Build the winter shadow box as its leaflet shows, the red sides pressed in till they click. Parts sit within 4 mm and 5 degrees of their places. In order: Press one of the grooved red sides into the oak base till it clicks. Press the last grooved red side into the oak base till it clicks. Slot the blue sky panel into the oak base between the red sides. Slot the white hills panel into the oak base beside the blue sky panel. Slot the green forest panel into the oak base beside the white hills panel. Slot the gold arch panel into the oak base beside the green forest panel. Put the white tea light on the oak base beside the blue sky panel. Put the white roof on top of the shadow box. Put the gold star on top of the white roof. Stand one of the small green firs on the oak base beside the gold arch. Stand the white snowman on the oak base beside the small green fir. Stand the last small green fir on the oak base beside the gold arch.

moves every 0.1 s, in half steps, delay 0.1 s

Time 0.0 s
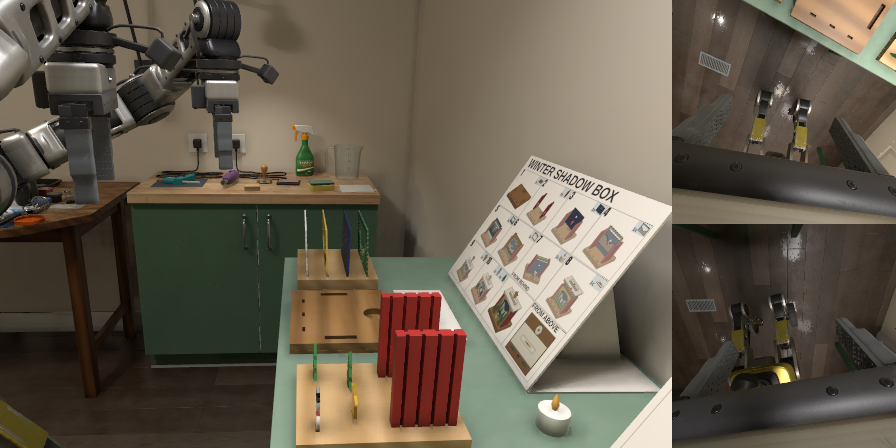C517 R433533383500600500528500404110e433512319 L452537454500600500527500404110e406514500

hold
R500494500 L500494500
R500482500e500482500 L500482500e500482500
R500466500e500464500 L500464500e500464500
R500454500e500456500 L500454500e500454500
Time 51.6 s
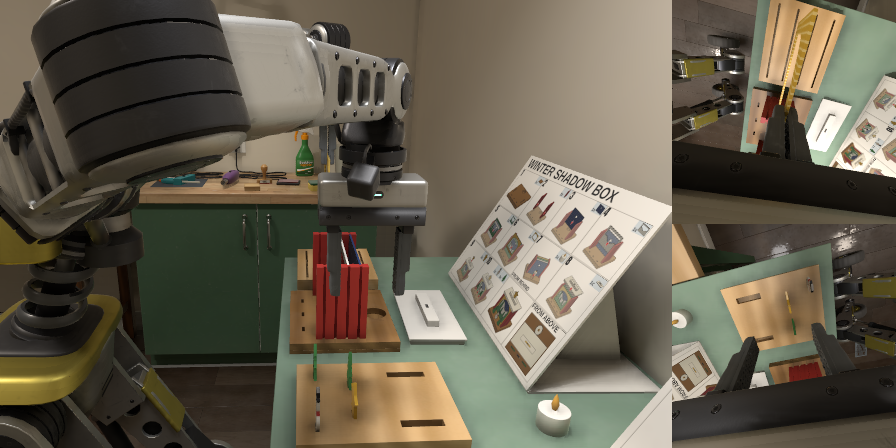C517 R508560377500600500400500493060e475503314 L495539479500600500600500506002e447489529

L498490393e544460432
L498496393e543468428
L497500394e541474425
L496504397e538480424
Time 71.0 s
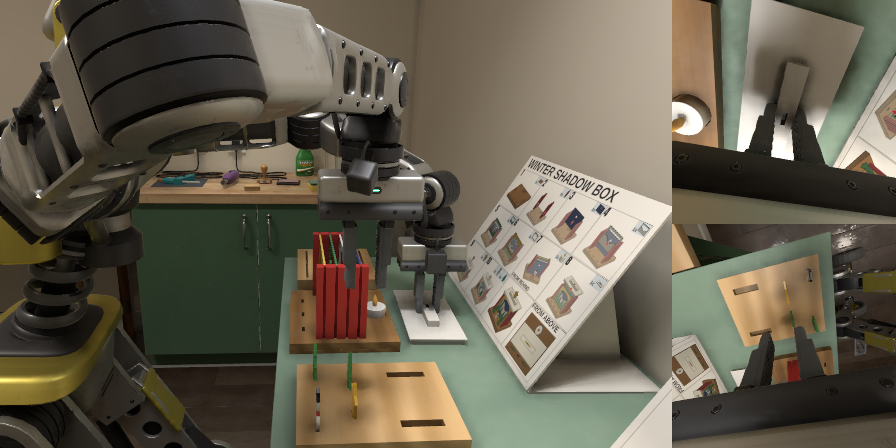C517 R508559382500600500400500493024e477500317 L541599449500600500600500502019e486522490

R500500500 L500426500500498500500e493454504
L497408499e491444504
L494400499
L486402497
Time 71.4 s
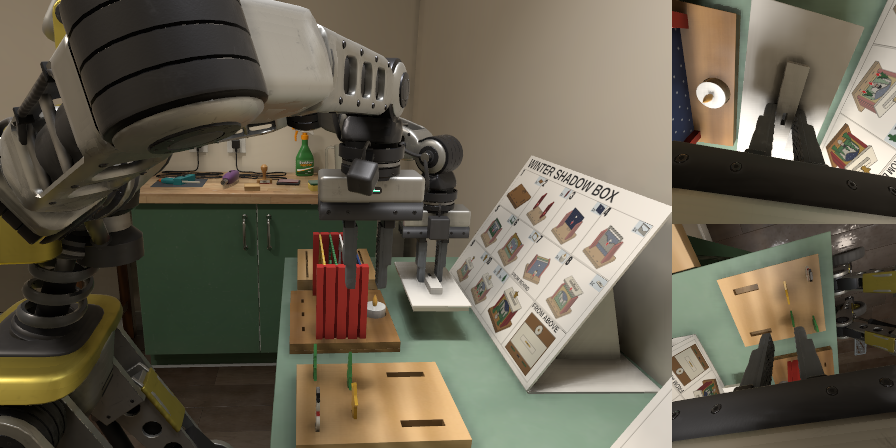C517 R508559382500600500400500493024e477500317 L540581449500600500600500503019e484511492

L469410494500498500500
L450422490
L427444488499498503500
L410466488499498503500
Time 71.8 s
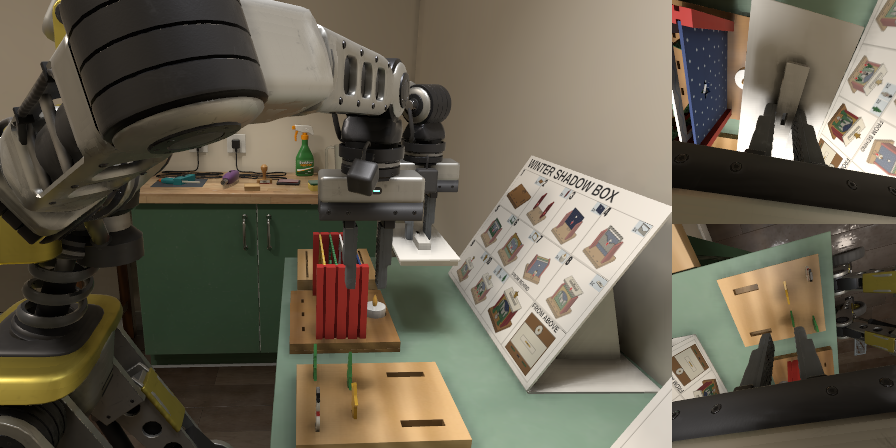C517 R508559382500600500400500493024e477500317 L530564447500600500600500504019e479500497

L403480488e467458537
L402484486500496500500
L405492487
L414502490
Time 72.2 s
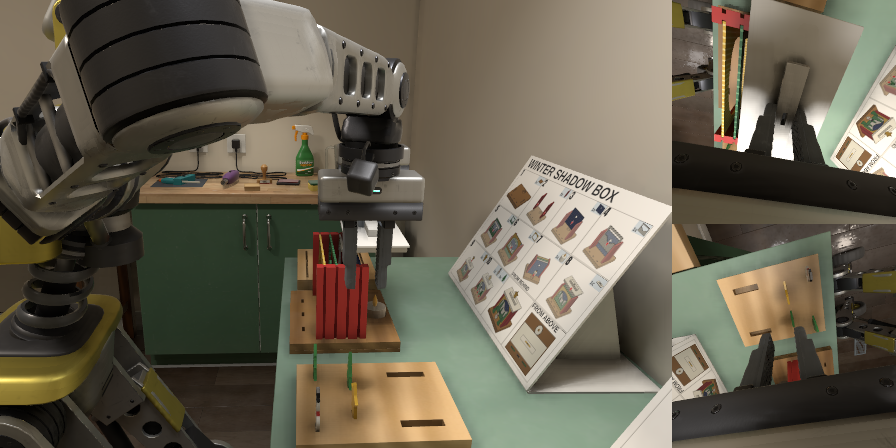C517 R508559382500600500400500493024e477500317 L508560444501600500600499506019e472492505

L445520493499498503500
L476532497
L493526497
L499510498
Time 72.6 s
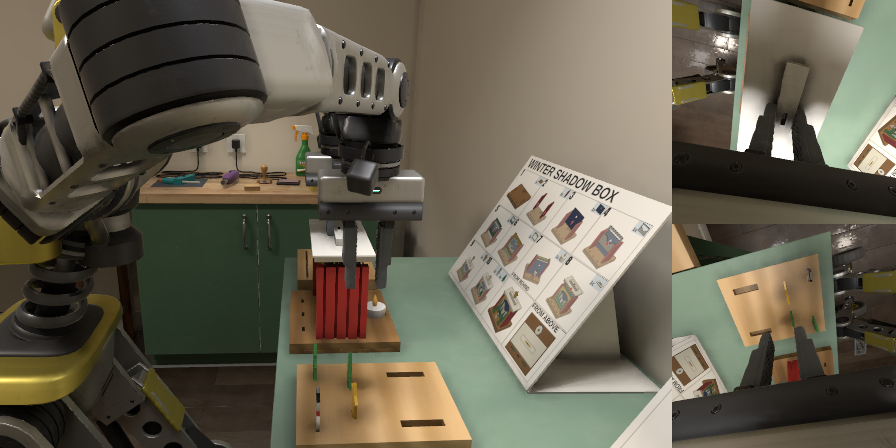C517 R508559382500600500400500493024e477500317 L501565443500600500600500507019e471492506

hold
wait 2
L502502499501500502500
L502504499502500503500
L502504499502500506500
